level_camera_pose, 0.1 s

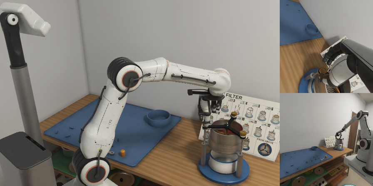R 275 756 1282, -1 100 0, 3 0 100, 42, tips 21 35 176, 34 98 178, 9 99 178, -14 57 94, -30 56 84. Base. Camera 1036, -2 42 91, 100 4 0
R569689570499600500503500600042t500500500i500500500m500500500r500500500l500500500 B500500500

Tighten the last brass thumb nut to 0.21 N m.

R569690570500600500503500600042i500501500m500501500
